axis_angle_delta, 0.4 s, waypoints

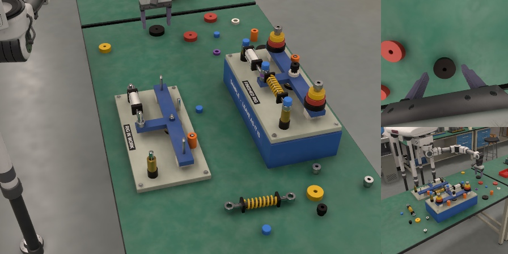R 789 232 839, 0 0 -100, -97 26 0, 80. Base. Camera 87 -1273 1837, 36 64 -67, 87 -49 -1

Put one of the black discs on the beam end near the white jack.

position: 0.0 0.0 -2.2; gripper: 5.8
